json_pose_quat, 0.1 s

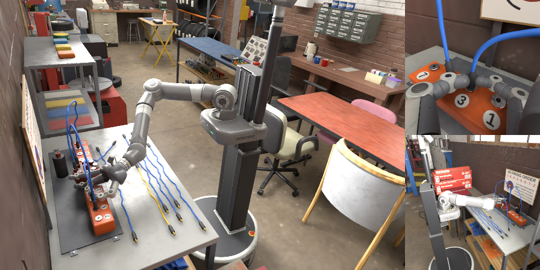R 773 237 88, 80 55 -25, 57 -82 1, 7, tips 0 -17 157, 30 126 156, 0 14 160, -30 126 156. Base. Camera 764 1181 904, -39 -77 -50, -91 41 7
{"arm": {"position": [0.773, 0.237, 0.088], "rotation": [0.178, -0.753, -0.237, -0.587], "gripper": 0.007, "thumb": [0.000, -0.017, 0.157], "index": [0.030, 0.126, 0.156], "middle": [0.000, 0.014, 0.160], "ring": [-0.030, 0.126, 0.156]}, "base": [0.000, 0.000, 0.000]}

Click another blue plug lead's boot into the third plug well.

{"arm": {"position": [0.773, 0.237, 0.086], "rotation": [0.178, -0.754, -0.237, -0.586], "gripper": 0.000, "thumb": [0.000, -0.009, 0.153], "index": [0.030, 0.128, 0.154], "middle": [0.000, 0.001, 0.153], "ring": [-0.030, 0.127, 0.155]}}
